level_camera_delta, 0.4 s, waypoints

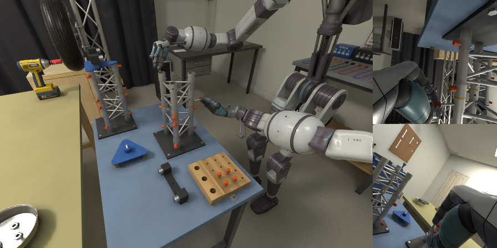R -166 310 977, -23 82 -52, -33 -57 -75, 12, tips 21 36 154, 23 81 155, 9 55 93. L 82 385 712, -80 -59 4, 33 -50 -80, 1, tips 22 -43 152, 24 -72 154, 9 -56 79. Base. Camera 1283, 0 60 80, 100 1 0

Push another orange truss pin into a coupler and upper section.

R500500500500500500499t500500500i500500500m500500500 L498500498500500500499t501493498i501507498m500501500
